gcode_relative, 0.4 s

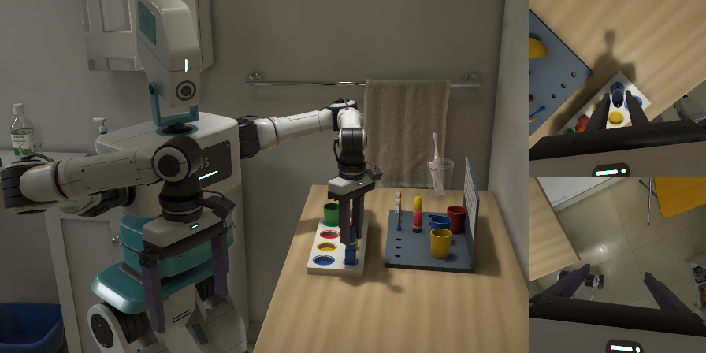R 497 -353 250, 0 0 -100, 0 -100 0, 128. L 378 287 95, 0 0 -100, -9 -100 0, 36. Base. Camera 1215 -937 816, -64 69 -35, 74 67 -4

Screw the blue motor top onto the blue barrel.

T2 G91 G1 X0.2 Y0.0 Z0.5 A0.1 B-0.1 C45.3 S36.5
